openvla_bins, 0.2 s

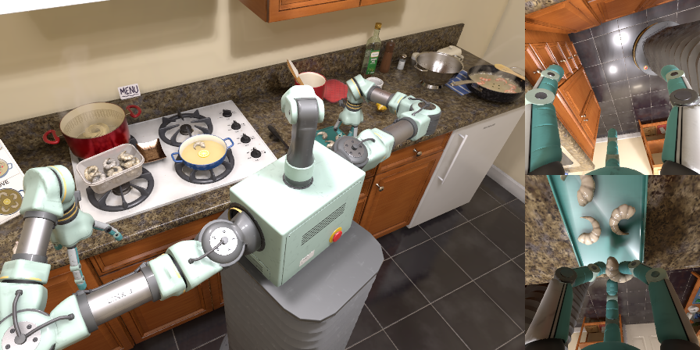R 347 -152 1530, -2 72 70, 98 15 -13, 22, tips 0 -19 146, 16 9 147, -17 9 146. L -427 193 899, -2 72 69, 74 -45 49, 142, tips 0 82 147, 71 -41 147, -71 -41 147. Base. Camera 1930, 2 -72 -69

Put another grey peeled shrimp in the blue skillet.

101 115 107 123 130 132 13 128 129 127 128 128 128 128 128 128 128 128 128 128 128 128 255 128 128 128 128 128 128 128 128 128 128 128 128
